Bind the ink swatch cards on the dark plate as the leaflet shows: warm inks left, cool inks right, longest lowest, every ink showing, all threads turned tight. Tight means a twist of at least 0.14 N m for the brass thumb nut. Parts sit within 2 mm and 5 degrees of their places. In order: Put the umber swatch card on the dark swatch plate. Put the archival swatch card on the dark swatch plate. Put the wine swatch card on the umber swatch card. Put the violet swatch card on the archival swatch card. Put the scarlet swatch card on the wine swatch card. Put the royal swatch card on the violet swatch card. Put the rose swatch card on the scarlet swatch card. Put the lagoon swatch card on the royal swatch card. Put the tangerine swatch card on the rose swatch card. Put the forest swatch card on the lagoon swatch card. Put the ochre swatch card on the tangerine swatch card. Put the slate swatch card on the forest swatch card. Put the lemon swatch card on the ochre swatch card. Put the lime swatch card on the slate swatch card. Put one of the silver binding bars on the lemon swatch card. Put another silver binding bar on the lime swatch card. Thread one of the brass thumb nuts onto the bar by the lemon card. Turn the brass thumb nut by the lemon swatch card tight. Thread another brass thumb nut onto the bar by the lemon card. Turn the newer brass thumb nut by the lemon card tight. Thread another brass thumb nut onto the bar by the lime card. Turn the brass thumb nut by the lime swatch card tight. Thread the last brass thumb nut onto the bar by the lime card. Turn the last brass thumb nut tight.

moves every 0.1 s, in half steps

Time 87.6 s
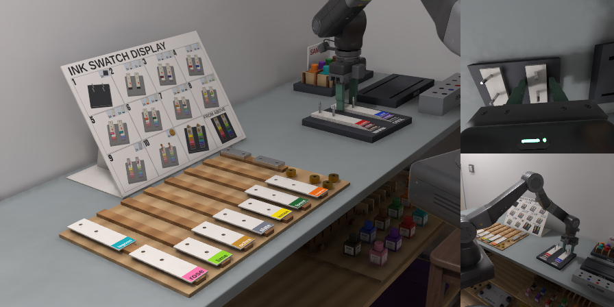C522 R576642664500600500569500572049e586521596

hold
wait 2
R500490498
R500478498
R500456498
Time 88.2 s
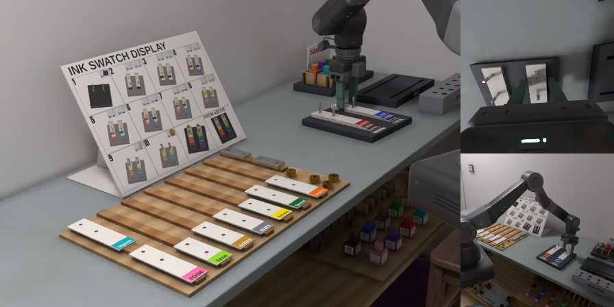C522 R576641664500600500569500572047e587520595

R497440493
R491442482
R482458466
R466476443
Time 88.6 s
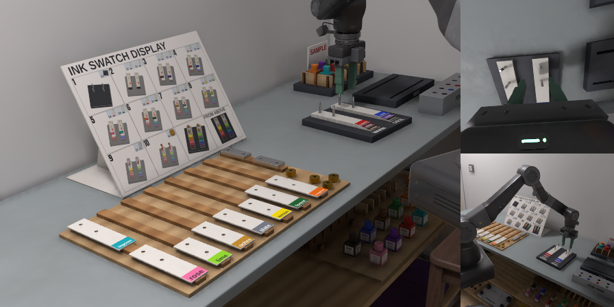C522 R574629661500600500569500572047e587512589

R452490422
R446498408
R445498402500498500500
R444498400
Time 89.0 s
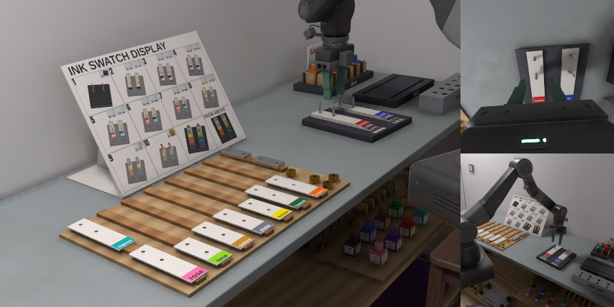C522 R563628642500600501568500573047e581504579

R442498399
R443500402
R443498402498498500500
R443498402
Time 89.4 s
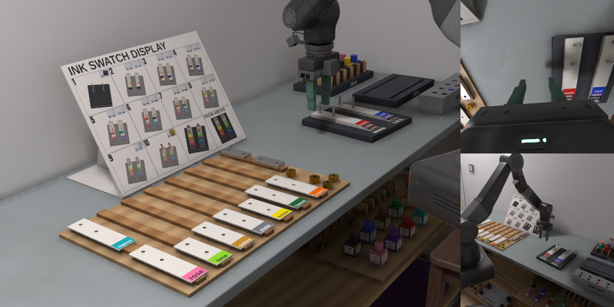C522 R550628621500600500568499573047e574498567

R443498402
R443500402500498502500
R443498402
R443498402
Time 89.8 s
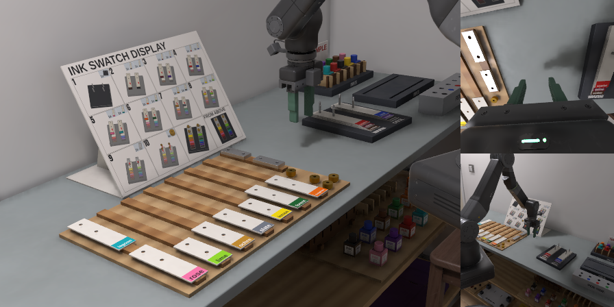C522 R537628600500600501567500574047e567494554

R443500402
R443500402500498500500
R446498400
R445498402
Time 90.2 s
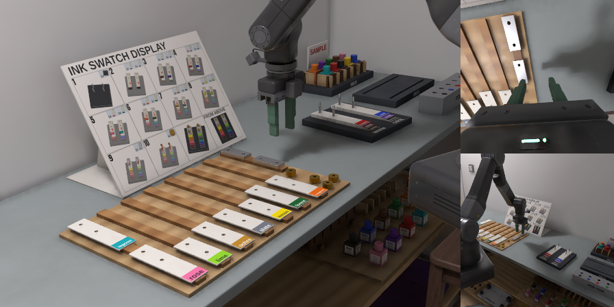C522 R524628579500600501567499575047e560493541

R445498402498498502500
R443500402
R443498402
R445498402
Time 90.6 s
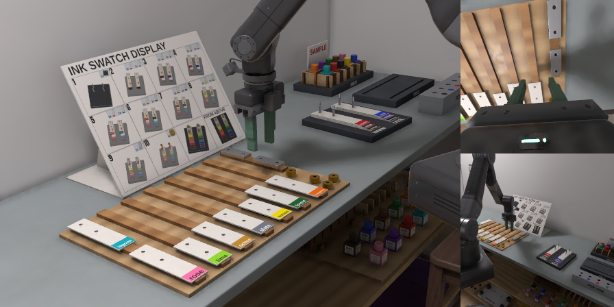C522 R512628558500600500566500575047e555493528

R445498404500498500500
R445498404
R445498402498498502500
R443498402
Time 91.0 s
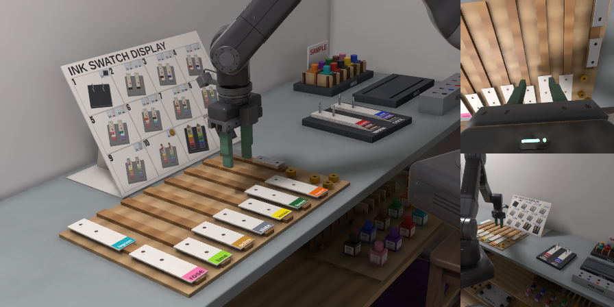C522 R499628537500600501565499576047e550495516

R443500402
R443500402500498500500
R445498404
R445498404
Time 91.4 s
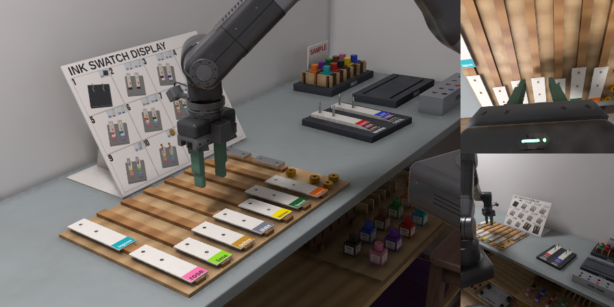C522 R487628515501600501564499577047e546499503

R445498404
R445500402498498502500
R445500404
R445500406
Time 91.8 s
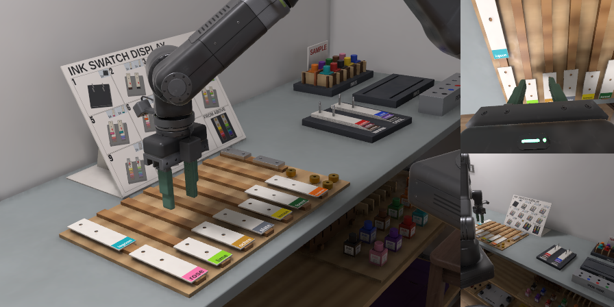C522 R476628497500600500564500577047e541506492

R448504411500498500500
R459518429
R473534450
R484544475
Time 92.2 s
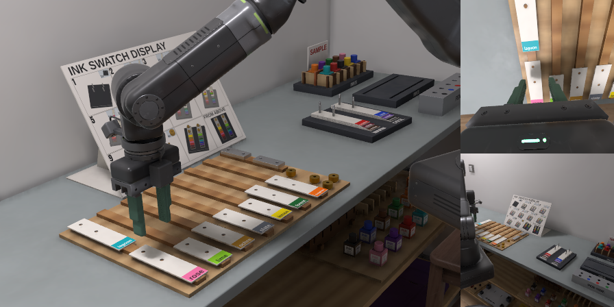C522 R465631480501600501563499578047e536515483

R494546491
R500536498
R502522500
hold
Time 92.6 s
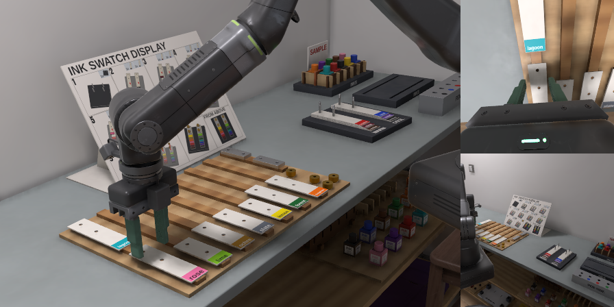C522 R464640477500600500563499578047e533520482

hold
hold
R502500500
hold
R504500503
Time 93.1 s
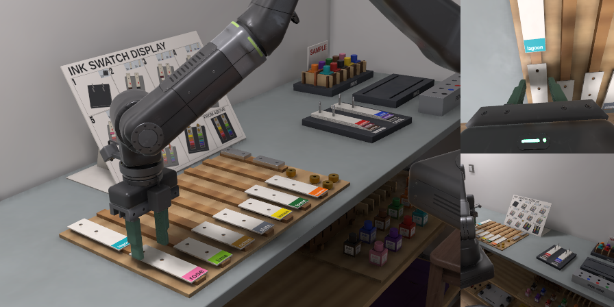C522 R464641477500600500563500578047e533520482

R504500503
hold
hold
R502502502
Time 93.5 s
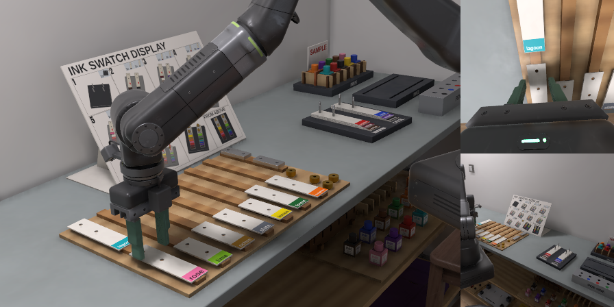C522 R464641477500600500563500578047e533520482

R504506503
R504512503
R504516501
R502512500
